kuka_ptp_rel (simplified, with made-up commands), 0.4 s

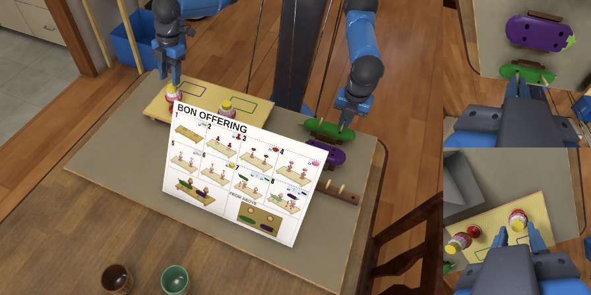R joints 8 1 111 0 -102 2, 467 -268 921, 17 -3 -98, -16 -99 0, 43. L joints 14 -9 107 -1 -104 -14, 345 285 840, -11 0 -99, 0 -100 0, 7. Torso joints 755. Base. Camera 1095 247 1595, -53 -29 -80, -44 90 -3

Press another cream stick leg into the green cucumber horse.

R: PTP_REL {A1 0.03, A2 -0.09, A3 0.14, A4 0.02, A5 -0.02, A6 -0.03}
L: PTP_REL {A1 -0.05, A2 0.14, A3 -2.72, A4 -0.23, A5 1.88, A6 0.10}
L: GRIP(0.0)
